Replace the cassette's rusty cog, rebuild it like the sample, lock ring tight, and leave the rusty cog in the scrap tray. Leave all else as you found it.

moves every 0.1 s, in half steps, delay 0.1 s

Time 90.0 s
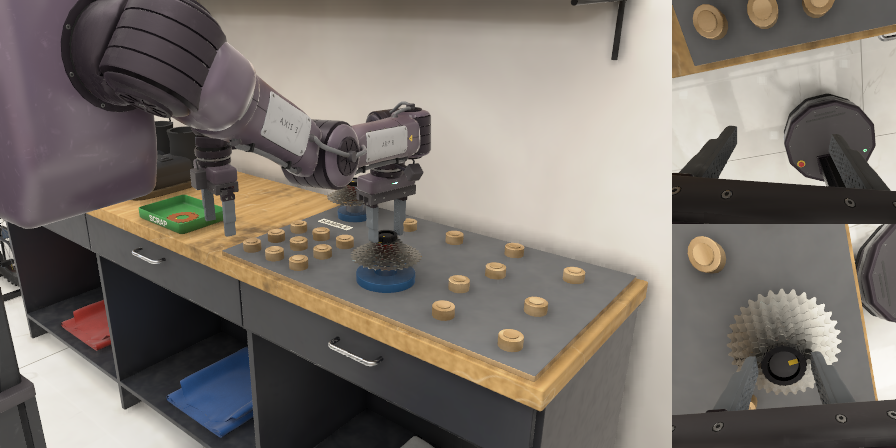C521 R522618540500600500430500428053e493552463 L440612543500600500552500415094e372518555

R499496496500400500500
R499496496500402500500
R499496496502402500500
R497498495502400500500
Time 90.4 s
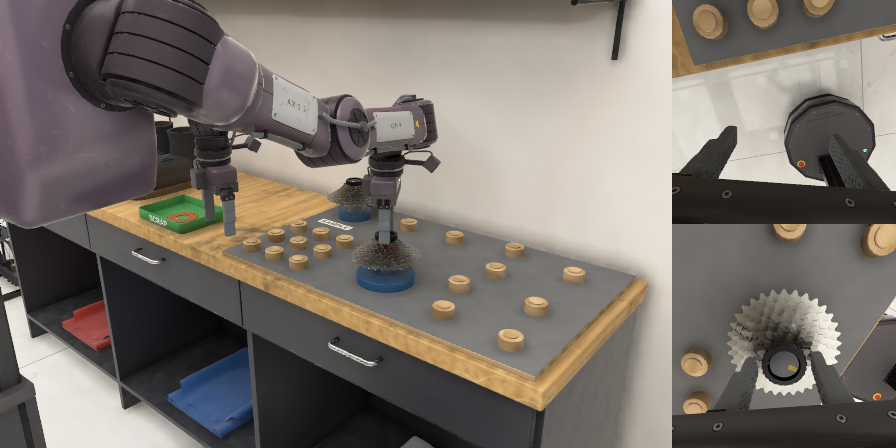C521 R522617540500600500501500400053e496546465 L440612543500600500552500415094e372518555

R497498495500400500500
R499496496500402500500
R497496495500400500500
R497496495500400500500
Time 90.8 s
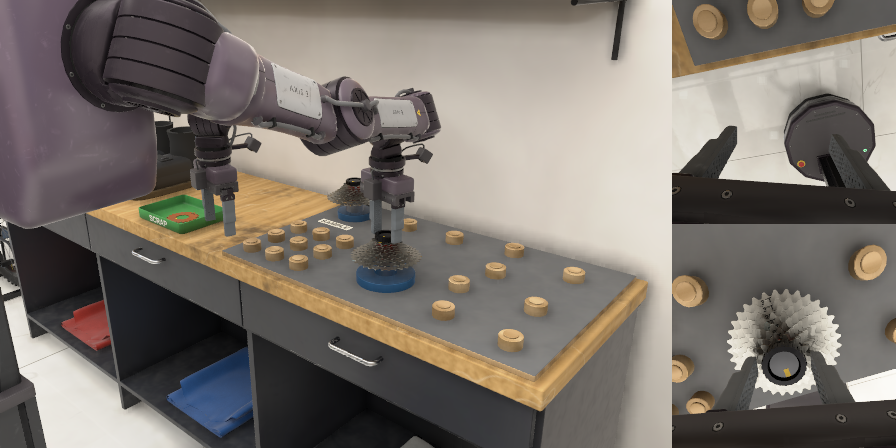C521 R522617540500600500577500436053e497541466 L440612543500600500552500415094e372518555

R499496496500402500500
R497498495500400500500
R497498495502400500500
R498496493502424500500
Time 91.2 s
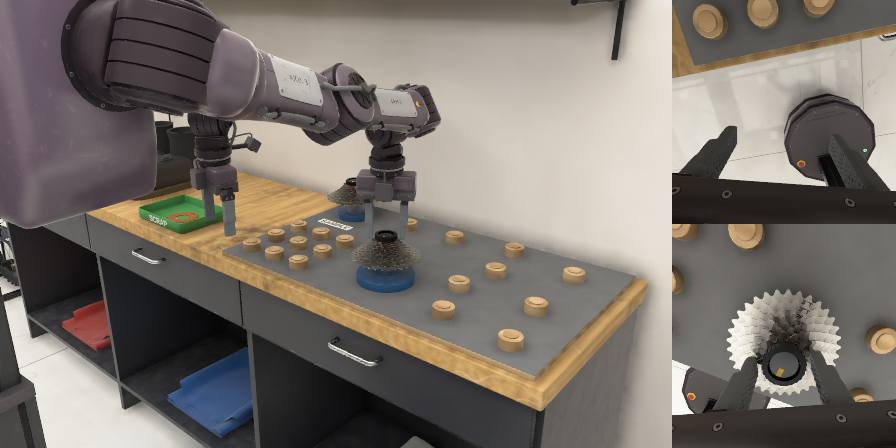C521 R522617540500600500600500499053e497538468 L440612543500600500552500415094e372518555

R498496493500464500500
hold
hold
R497498495500502500479
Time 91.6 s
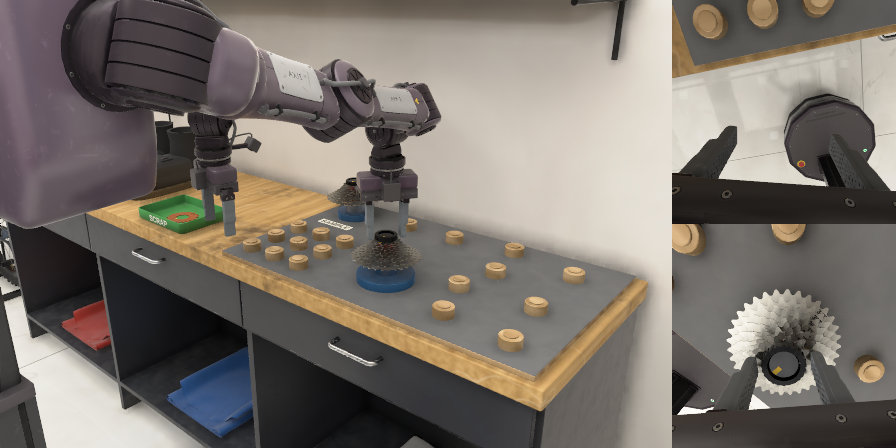C521 R522617540500600500599500515053e497537468 L440612543500600500552500415094e372518555

hold
R498496493
hold
hold
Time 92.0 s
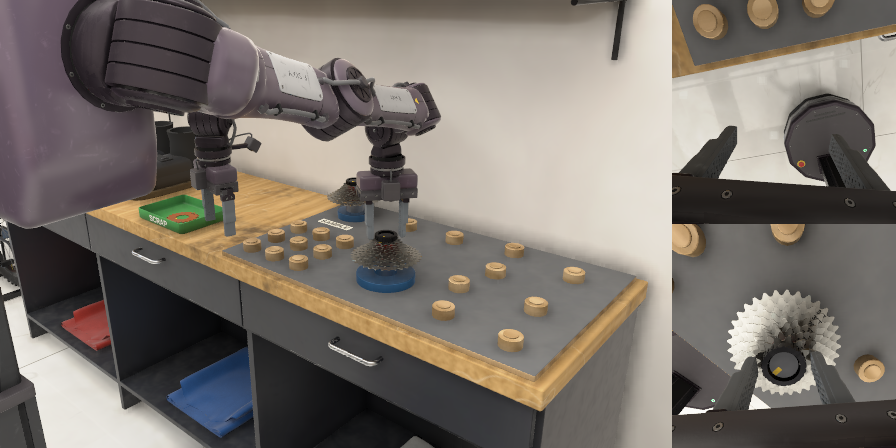C521 R522617540500600500599500514044e497537468 L440612543500600500552500415094e372518555

hold
hold
hold
R498498493500522500500e502516492
R498498493500564500500
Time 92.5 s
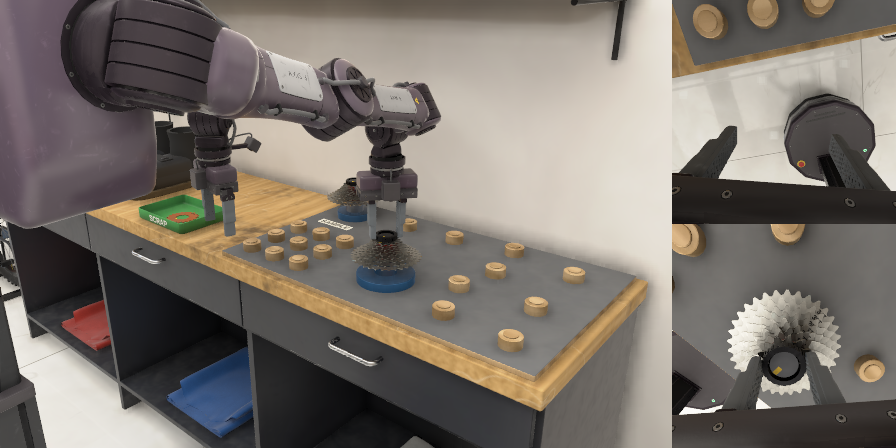C521 R522617540500600500600500507043e497539467 L440612543500600500552500415094e372518555

R498498493500592500500
R498498493500600498500
R498498493500600498500
R498498493500600500500e495520495
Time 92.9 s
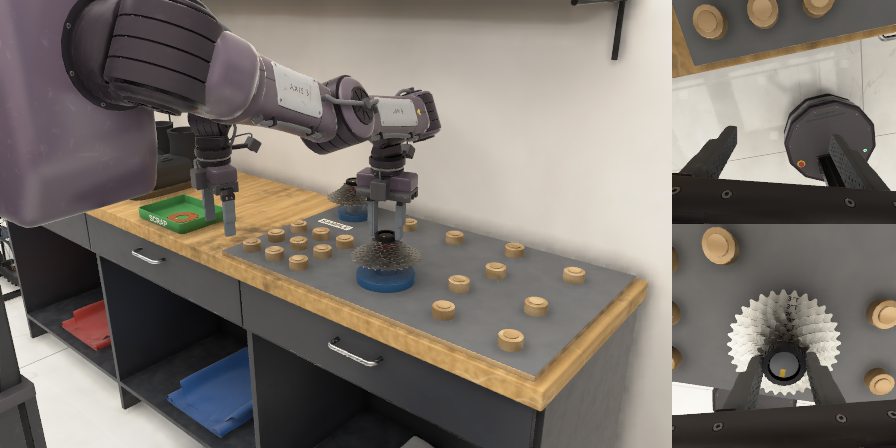C521 R522617540500600500578500438043e497543466 L440612543500600500552500415094e372518555

R498498493500600500500
R495498495500600500500
R495500495500600500500
R495500495500600500500
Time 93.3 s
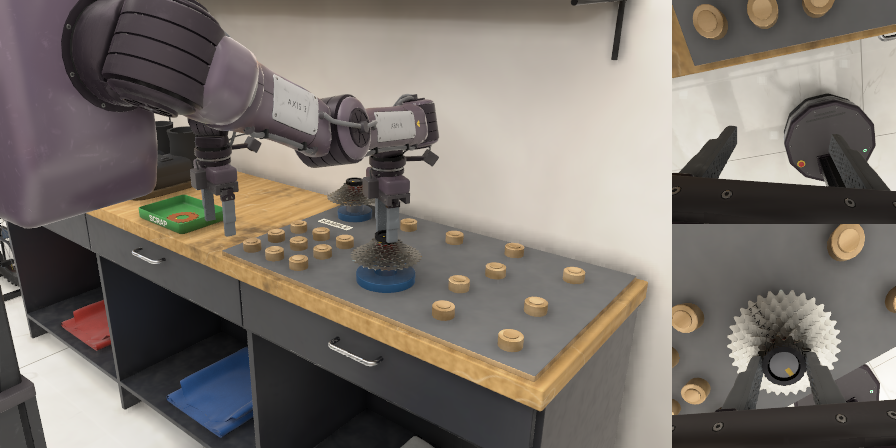C521 R523617540500600500503500400043e495548464 L440612543500600500552500415094e372518555

R495500495500600500500
R495500495500600500500
R497500497500600500500e479530493
R497500497500600500500
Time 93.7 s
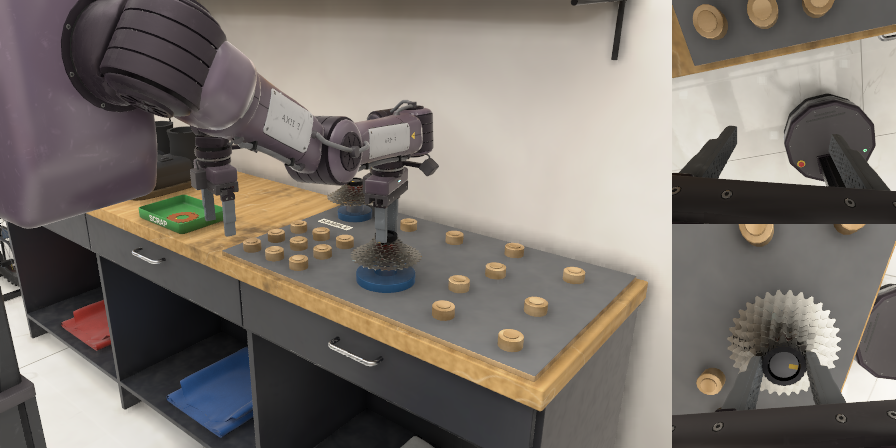C521 R523617539500600500439500421043e491555462 L440612543500600500552500415094e372518555

R497500497500600500500
R497500497500598500500
R497500497500598500500
R497500497502600500500
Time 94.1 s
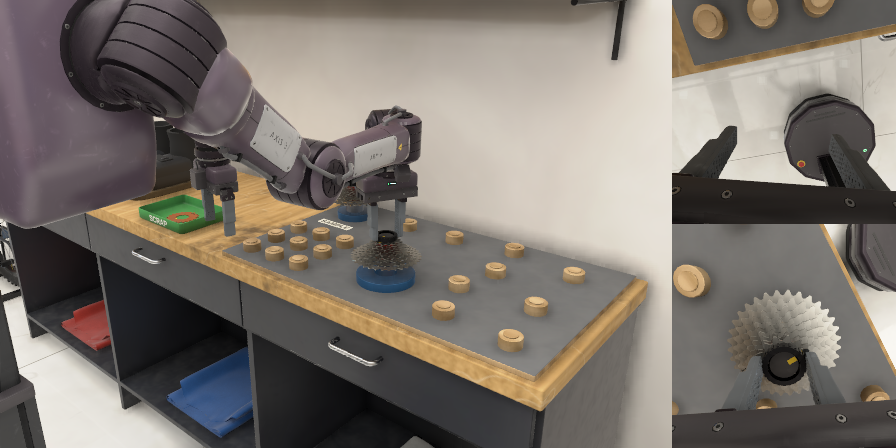C521 R522617539500600500401500485043e486562460 L440612543500600500552500415094e372518555

R499500498502600500500
R499500498500600500500
R499500498500600500500
R499500498500598500500
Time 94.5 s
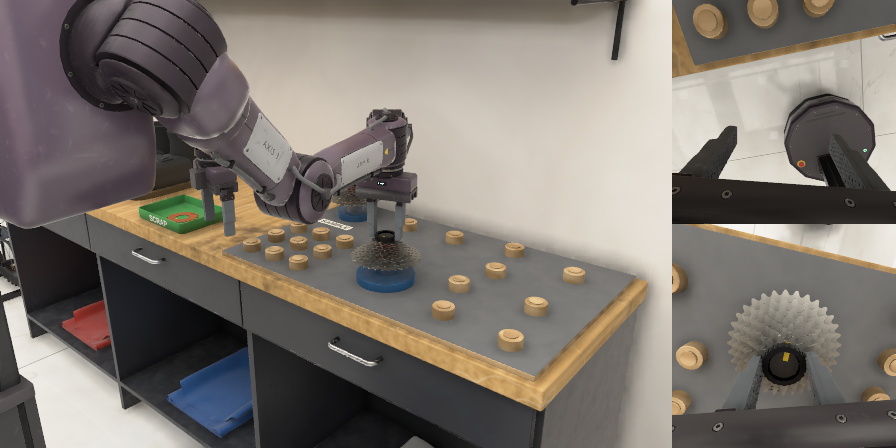C521 R522617539500600500426500567043e482565458 L440612543500600500552500415094e372518555

R499500498500598500500
R499500498500600500500
R499500496500600500500
R501500496500598500500
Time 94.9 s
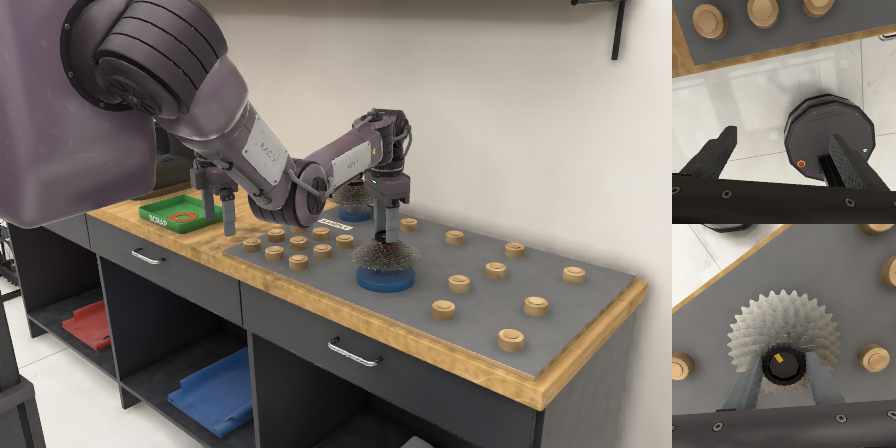C521 R522617539500600500484500599043e480567458 L440612543500600500552500415094e372518555

R499500496500576500500
R499500496500536500500
hold
hold
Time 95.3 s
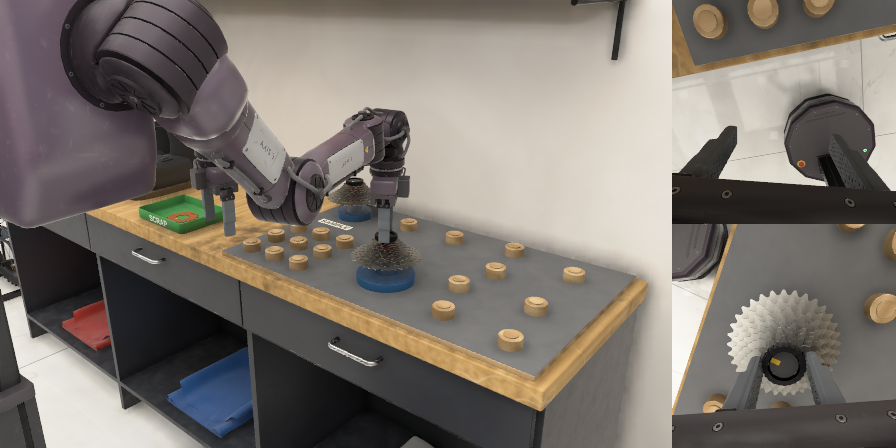C521 R522617540500600500519500598043e480566459 L440612543500600500552500415094e372518555

R499500496500498500510
hold
hold
hold
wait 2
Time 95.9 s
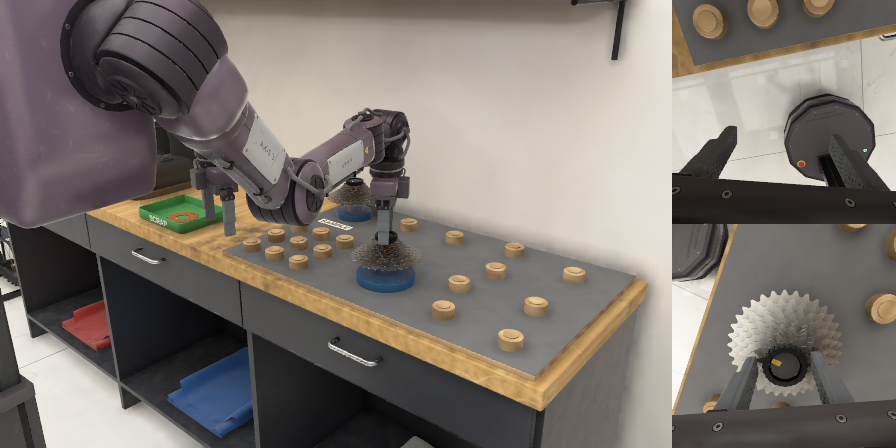C521 R522618539500600500519500598053e480566459 L440612543500600500552500415094e372518555

R501496496502492500500
R500496498502456500500
R500498498500418500500
R501498496500402500500
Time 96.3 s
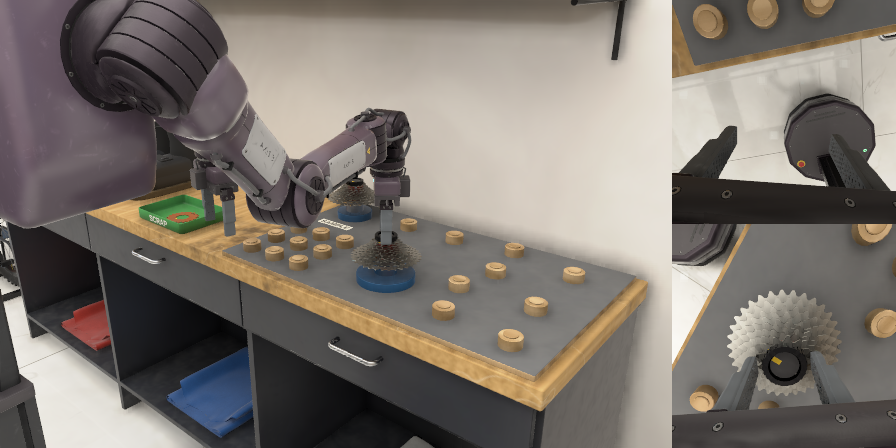C521 R522618540500600500486500599053e480566458 L440612543500600500552500415094e372518555

R499498496500400500500
R499498496500402500500
R501498496500402500500
R500498498500400500500e520478509
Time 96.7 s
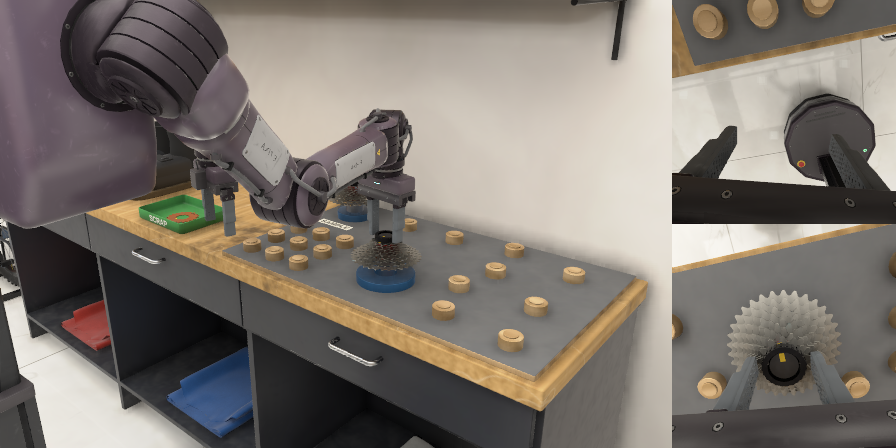C521 R522617539500600500421500561053e482566458 L440612543500600500552500415094e372518555

R499498498500400500500
R499498496501402502500
R499498496500402502500
R499496498500402500500e530464513
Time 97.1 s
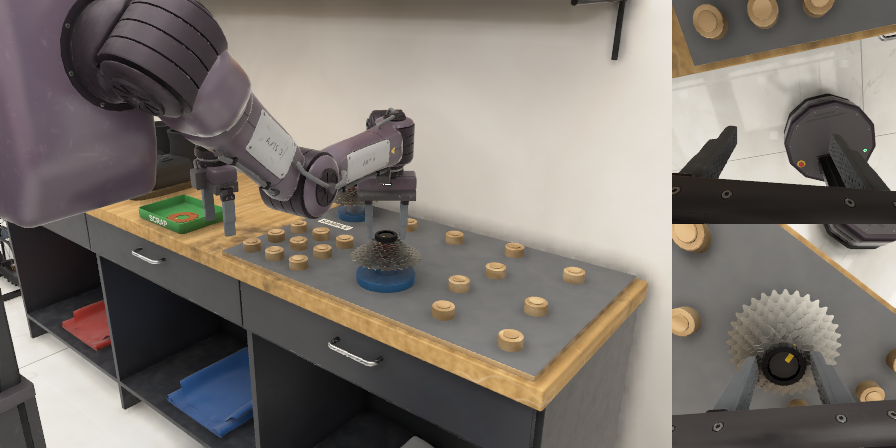C521 R522618539500600500401500487053e486562460 L440612543500600500552500415094e372518555

R499496498500402500500
R499498496500402500500
R497498495500402500500
R499496496500400500500
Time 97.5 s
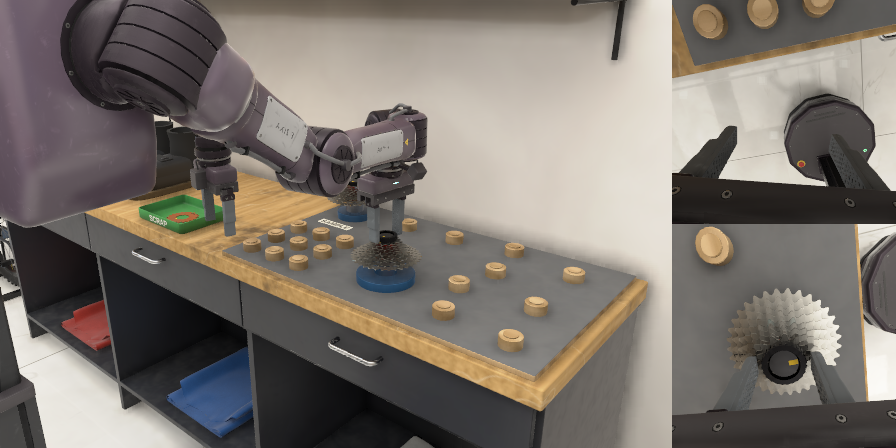C521 R522618540500600500438500422053e491555462 L440612543500600500552500415094e372517555

R499496496500400500500
R499496496500402500500
R499498496501402502500
R497496495500402502500
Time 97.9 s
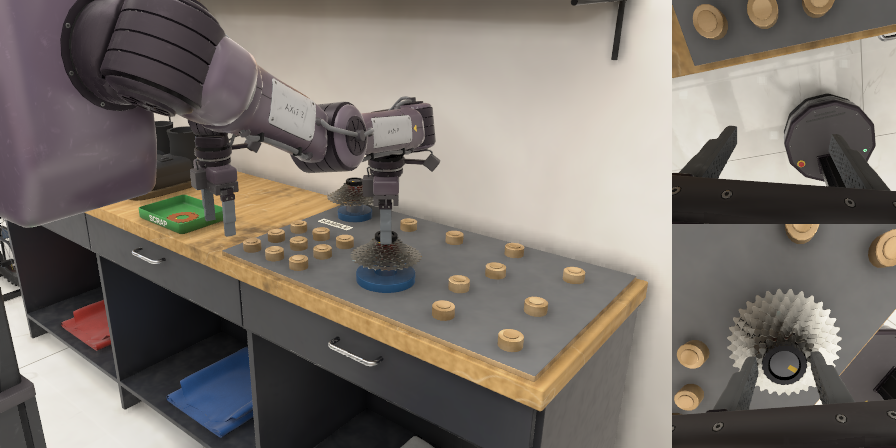C521 R522618540500600500520500402053e496547464 L440612543500600500552500415094e372517555

R497496495500400500500
R497496495502400500500
R498498493502402500500
R499498496500402500500
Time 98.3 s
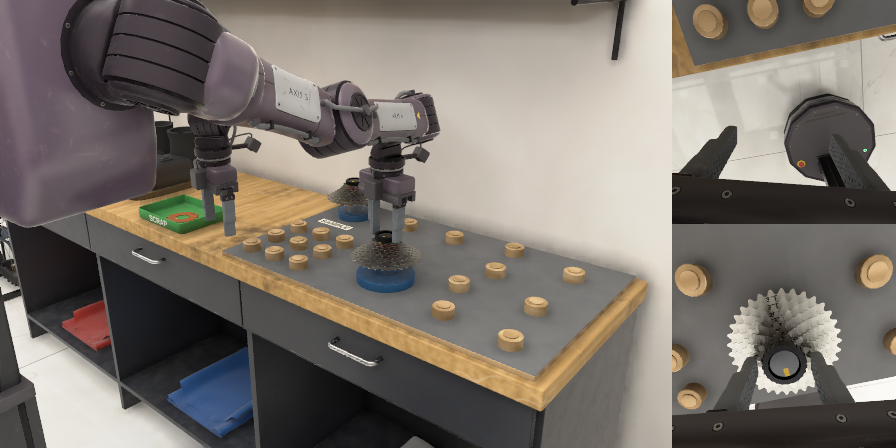C521 R522617540500600500577500436053e497542466 L440612543500600500552500415094e372517555

R499498496500400500500
R497496495502400500500
R498496493500408500500
R499496494500444500500
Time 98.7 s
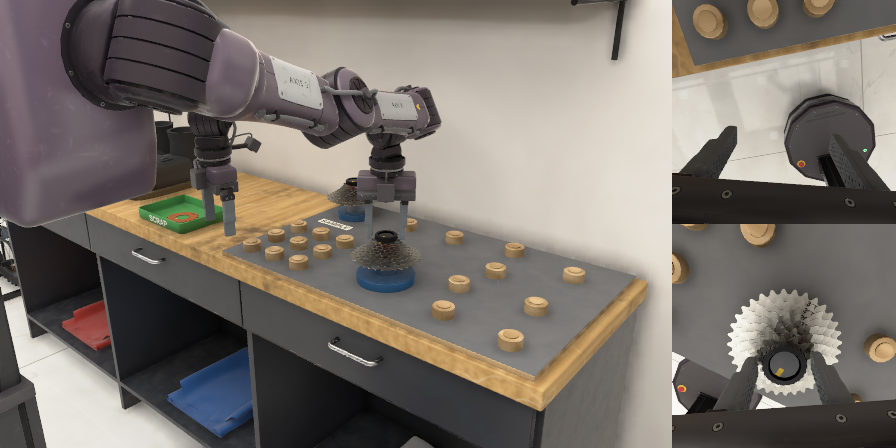C521 R522617540500600500600500506053e497538467 L440612543500600500552500415094e372517555

R497496495502480500500
hold
R497498495500502500479
hold
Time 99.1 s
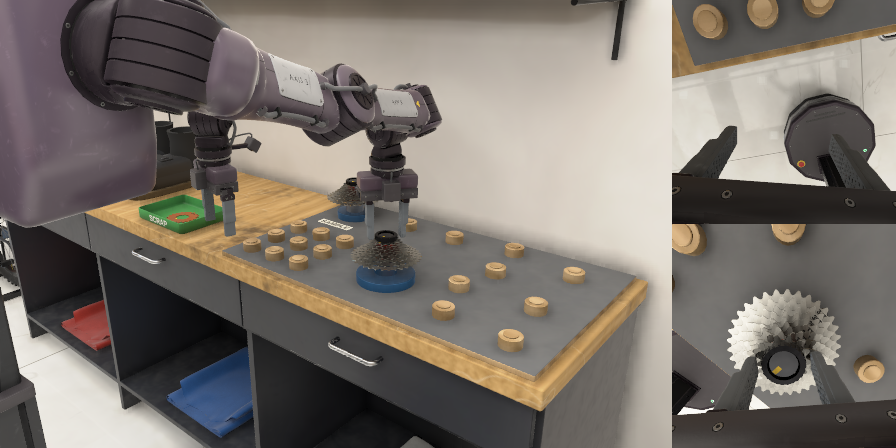C521 R522617540500600500599500514053e497538468 L440612543500600500552500415094e372517555

hold
hold
R498498493
hold
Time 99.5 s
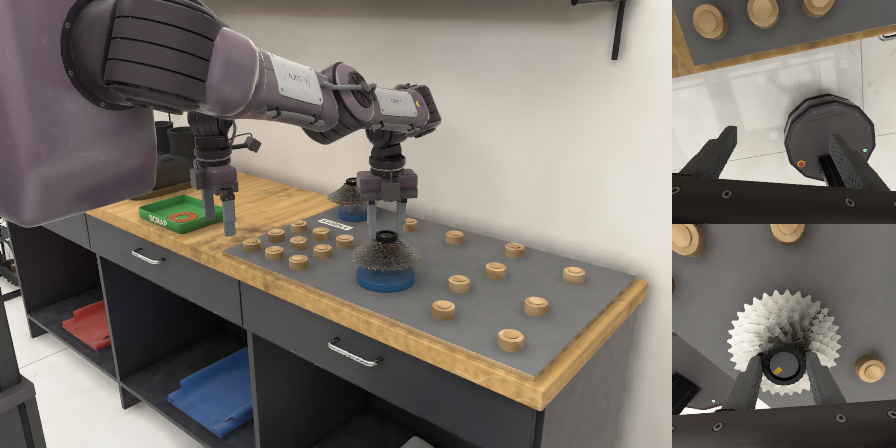C521 R522617540500600500599500514043e497538468 L440612543500600500552500415094e372517555

R498498493500506500500
R498498493500544500500e499510498
R498498493500584500500
R498498493500600500500
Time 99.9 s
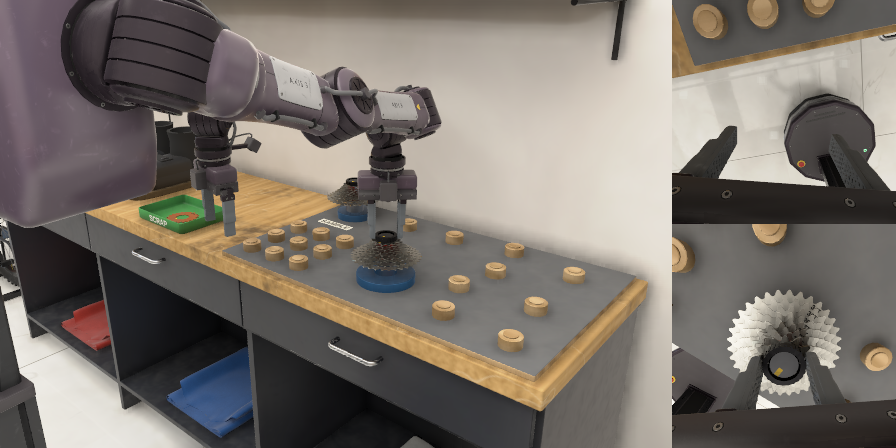C521 R522617540499600500598500481043e497540467 L440612543500600500552500415094e372518555

R498498493500602500500
R498498493500602500500
R498498493500602500500
R496498493500602500500
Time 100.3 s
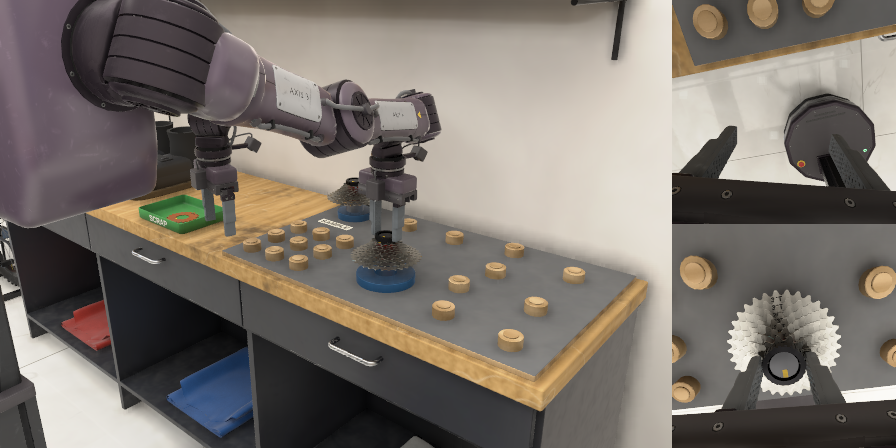C521 R523617540500600500547500412043e497544465 L440612543500600500552500415094e372518555

R495498495500602500500
R495498495500602500500e489522495
R495498495500602500500
R495498495500602500500
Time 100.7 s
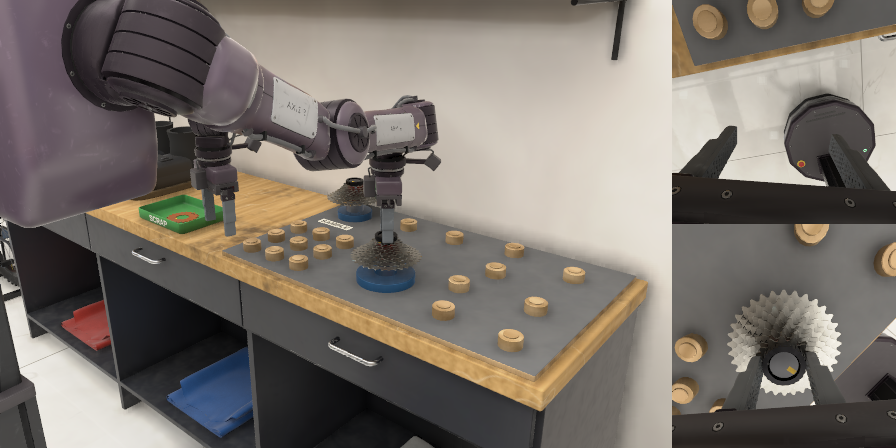C521 R523617539500600500479500402043e495550463 L440612543500600500552500415094e372518555

R495498497500602502500
R497498497500602502500
R497498497500602500500e477530492
R497498497500602500500
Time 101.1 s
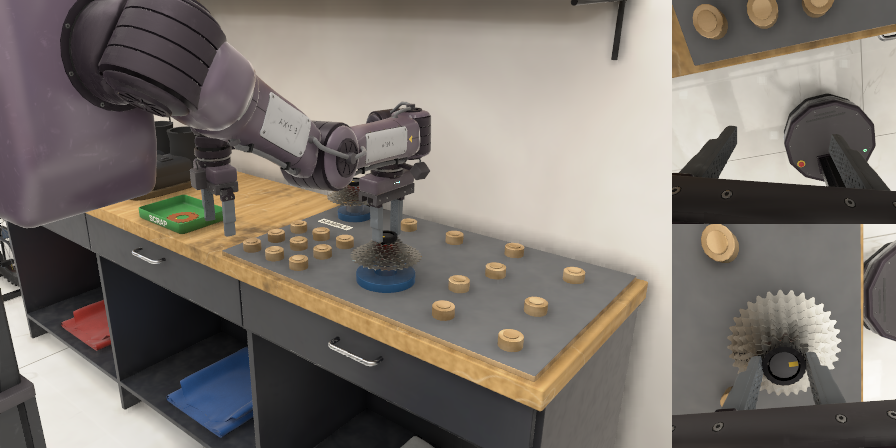C521 R522617539500600500416500446043e490557461 L440612543500600500552500415094e372518555

R497498497500602502500
R497498497500602500500
R497498497502602500500
R499498498502602500500
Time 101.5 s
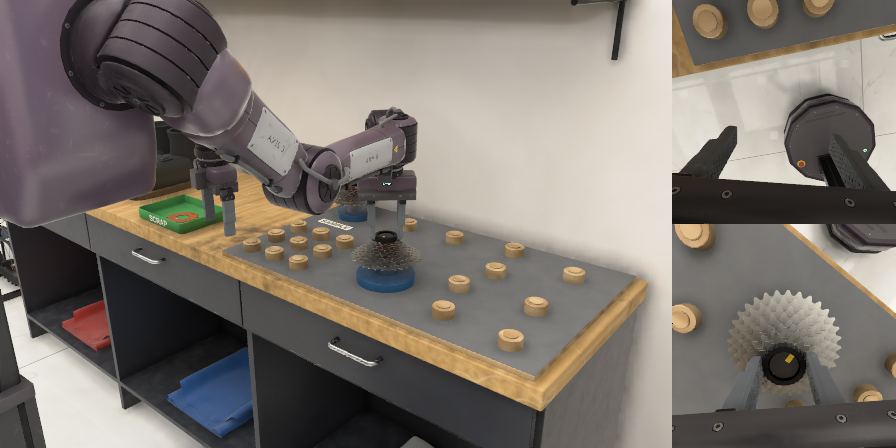C521 R522617539500600500403500523043e484563459 L440612543500600500552500415094e372518555

R499498498500602500500
R499498498500602500500
R499498498502600500500
R499498498502600500500
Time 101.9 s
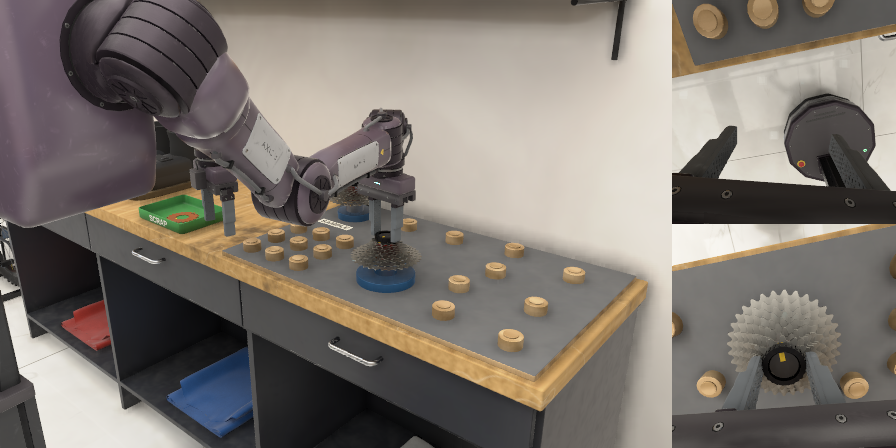C521 R522617539500600500448500585043e481566458 L440612543500600500552500415094e372518555

R499498496500596500500
R501498496500574500500
R501498496502550500500
R501498496502538500500
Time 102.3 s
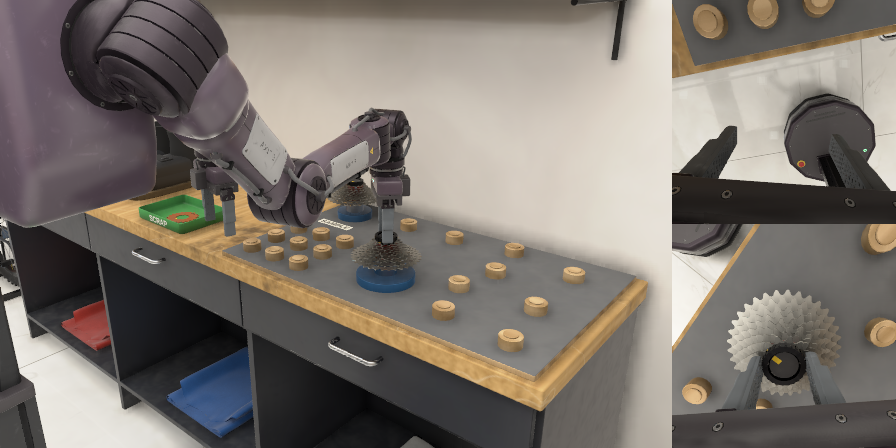C521 R522617540500600500502500600043e480566458 L440612543500600500552500415094e372518555

R501498496500534500500
R499498496500524500500
hold
hold
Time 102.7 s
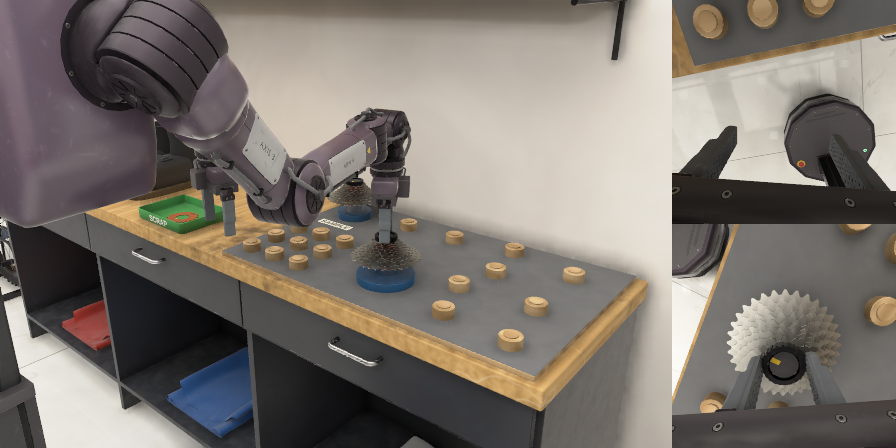C521 R522617540500600500517500599043e480566458 L440612543500600500552500415094e372518555

R499498496500504500527
hold
hold
hold
hold
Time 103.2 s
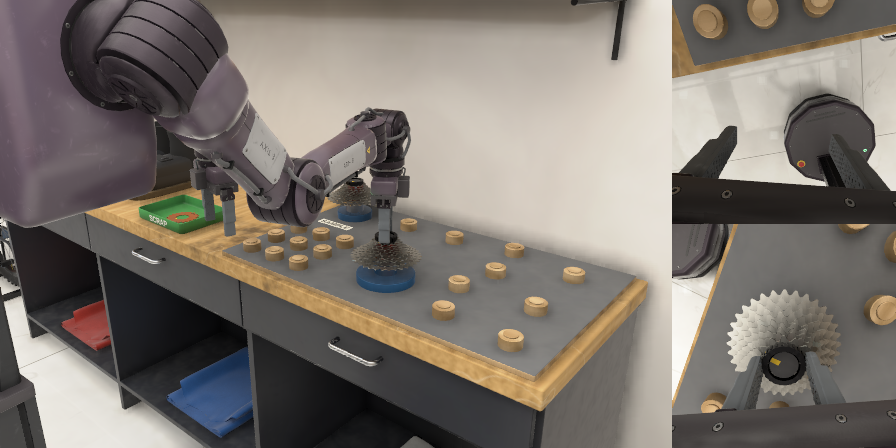C521 R522617539500600500518500598059e480566458 L440612543500600500552500415094e372518555

hold
hold
hold
R501496496
R499478496
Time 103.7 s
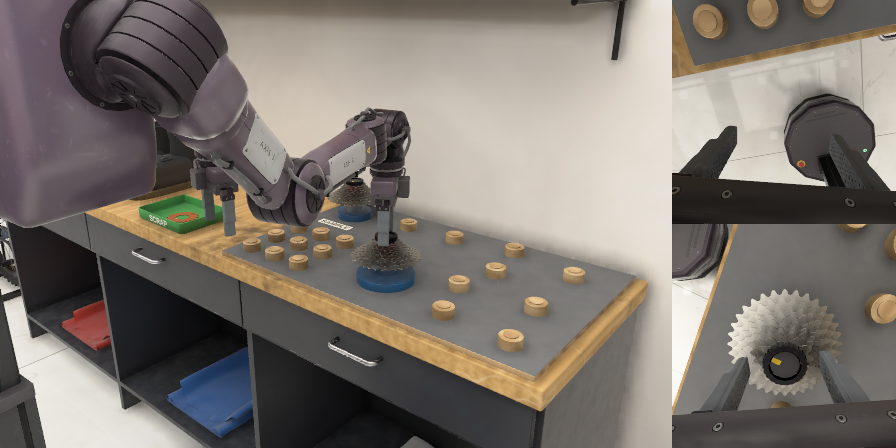C521 R522617539500600500519500598070e480566458 L440612543500600500552500415094e372518555

R501460494
R511452482
R525452465
R540464446
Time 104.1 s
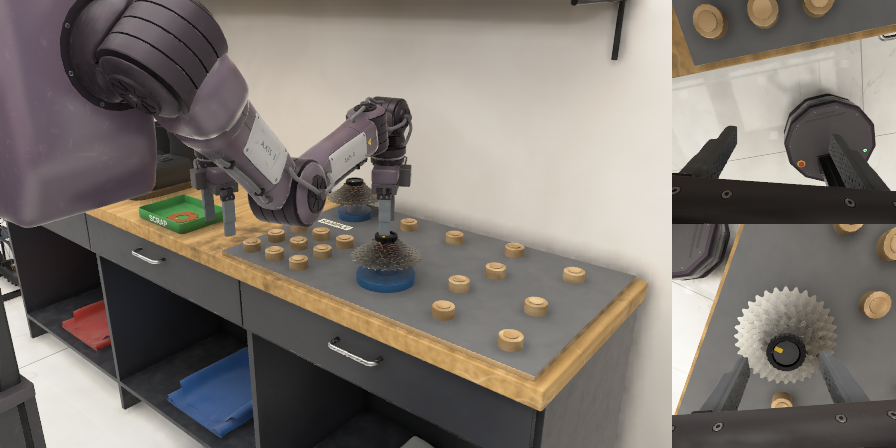C521 R524609537500600500519500598070e482567457 L440612543500600500552500415094e372518555

R550478430
R556484425
R555486427
R543488443
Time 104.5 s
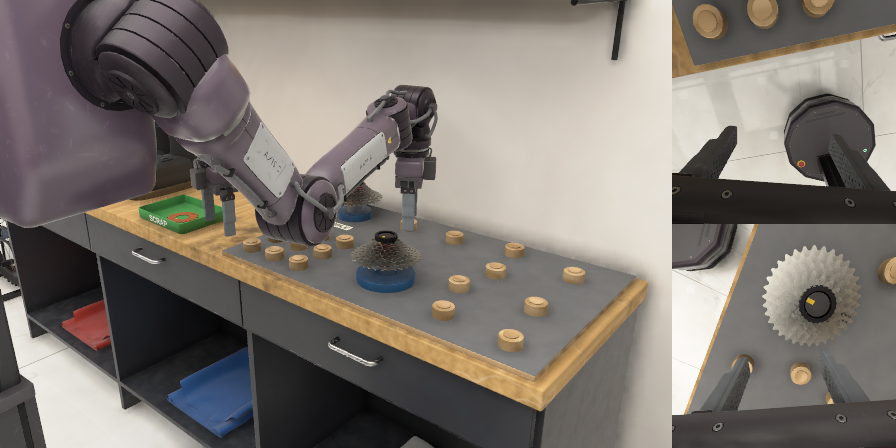C521 R535604522500600500519500598070e485572449 L440612543500600500552500415094e372518555

R528492460
R514494479
hold
R499498498
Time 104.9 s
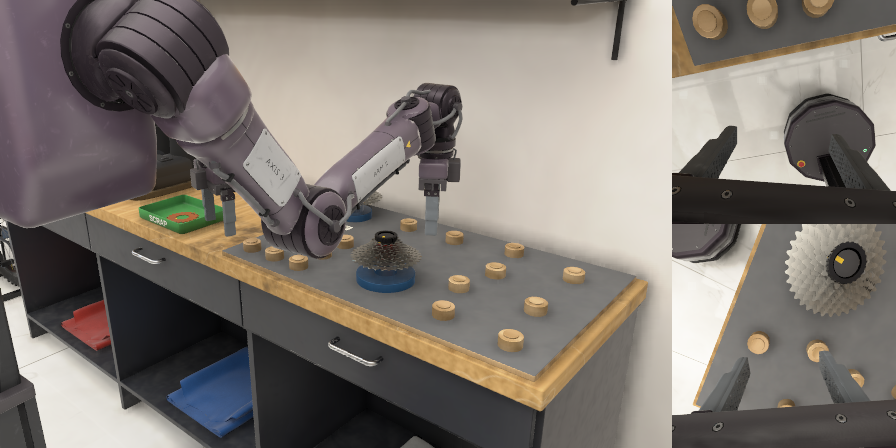C521 R541603515500600500519500598070e486572446 L440612543500600500552500415094e372518555

hold
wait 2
R500500498
R502500500
hold
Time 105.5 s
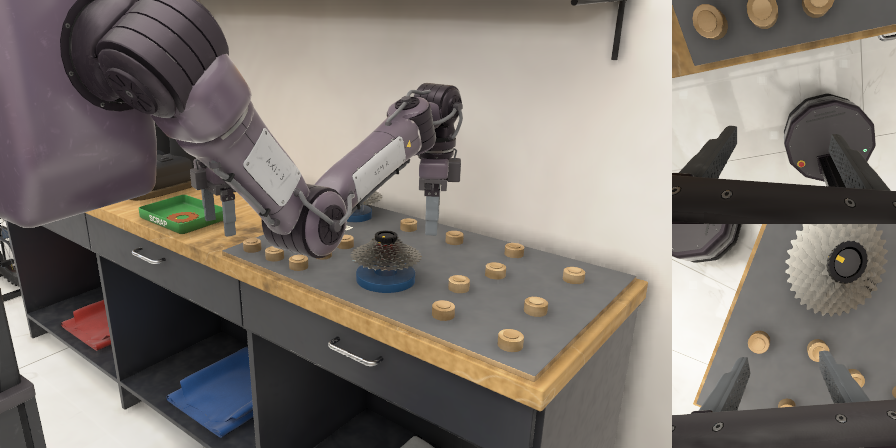C521 R541603515500600500519500598070e487572447 L440612543500600500552500415094e372518555

hold
hold
hold
hold
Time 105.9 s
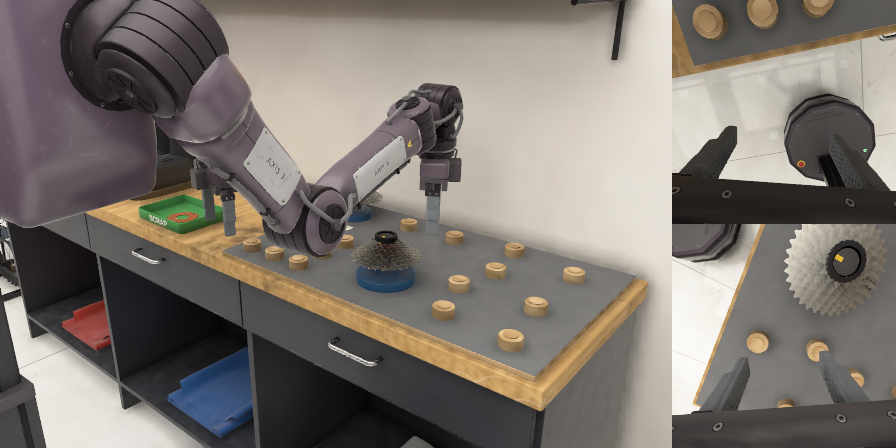C521 R541603516500600500519500598070e487572447 L440612543500600500552500415094e372518555

hold
hold
hold
hold
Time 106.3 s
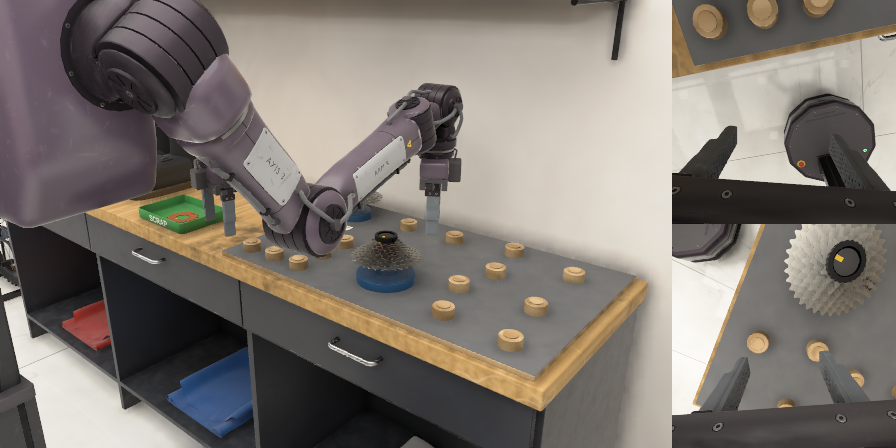C521 R541603516500600500519500598070e487572447 L440612543500600500552500415094e372518555

done
